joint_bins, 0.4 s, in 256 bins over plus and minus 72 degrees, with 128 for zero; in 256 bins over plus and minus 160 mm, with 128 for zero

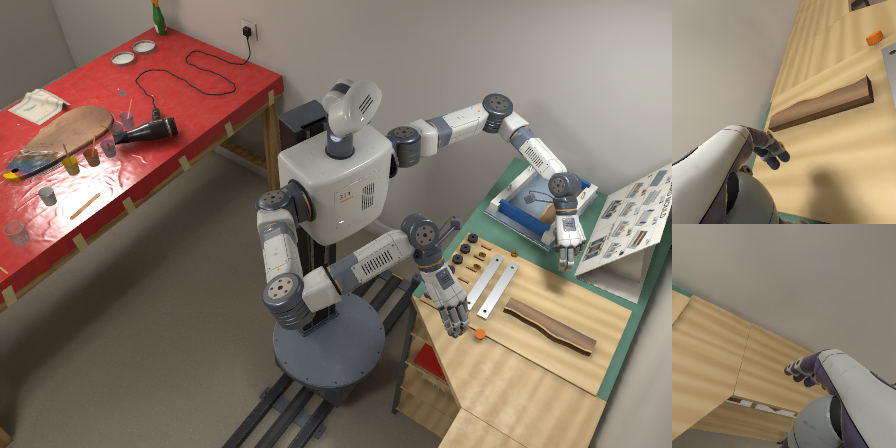R joints 103 30 -74 104 -110 98 -110, 551 -73 1160, 0 0 -100, 100 0 0, 96, tips 15 -12 123, 21 106 124, 4 106 125, -13 107 122, -28 104 102. L joints 97 85 -106 94 113 -40 -46, 543 461 948, 19 4 -98, -76 64 -12, 64, tips 15 -7 124, 24 -87 125, 6 -86 126, -10 -40 66, -21 -39 60. Torso joints 679. Base. Camera 994 -742 2296, -53 41 -74, 61 80 1

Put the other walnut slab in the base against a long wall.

128 128 128 128 128 128 128 255 128 128 128 128 128 128 128 128 128 128 128 128 128 128 128 125 89 128 98 150 107 102 171 128 128 128 128 128 128 128 128 128 128 128 128 128 128 128 128 128 128 128
